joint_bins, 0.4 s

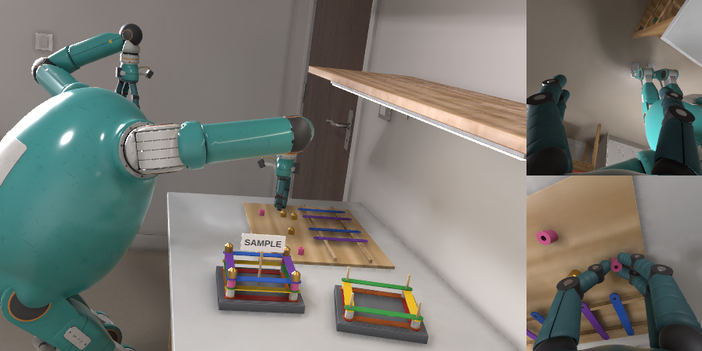R joints 122 42 -87 76 100 -82 12, 587 -52 26, 0 0 -100, 68 73 0, 7, tips 0 -12 146, 12 12 147, -12 11 147. L joints 140 127 -70 131 -52 115 -48, 264 390 236, 0 -1 -100, 0 -100 1, 126, tips 0 75 145, 12 -74 147, -12 -74 147. Torso joints 355. Base. Camera -450 -1351 537, 58 78 -25, 82 -57 11

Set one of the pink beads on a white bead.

130 129 129 128 129 125 128 0 128 134 125 128 124 127 128 125 126 128 128 128 128 128 128 128 255 128 128 128 128 128 128 128 128 128 128 128 128 128
